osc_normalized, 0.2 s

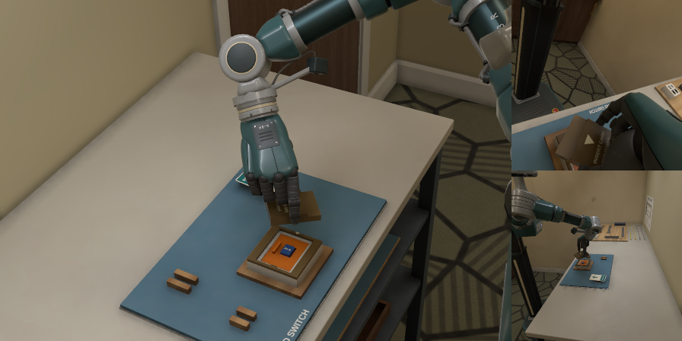R 420 -242 117, -13 -1 -99, -44 90 5, 36, tips 14 12 124, 15 81 125, 7 45 63, -10 43 56, -22 42 51. Camera 161 612 920, 26 -72 -64, -95 -30 -6

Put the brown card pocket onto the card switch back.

[0.004, 0.036, -0.008, 0.003, 0.000, 0.254, 0.57, 0.000, 0.000, 0.000, 0.000, 0.000, 0.000, 0.000, 0.000, 0.000, 0.000, 0.000, 0.000, 0.000, 0.000, 0.000]
